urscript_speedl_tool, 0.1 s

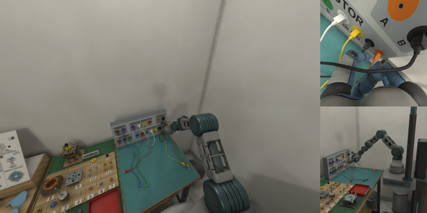R 51 685 747, -30 71 64, 90 0 44, 22, tips 0 -22 158, -23 0 94, 0 19 157, 17 0 122. Base. Camera 762, 0 51 86, 100 0 0

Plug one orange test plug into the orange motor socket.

speedl(in_tool([0.000, 0.000, 0.000, 0.00, 0.00, 0.00]), a=5)
rq_move(221)
set_thumb([0.000, 0.000, 0.000])
set_index([0.000, 0.000, 0.000])
set_middle([0.000, 0.000, 0.000])
set_ring([0.000, 0.000, 0.000])
set_base([0.000, 0.000, 0.00])
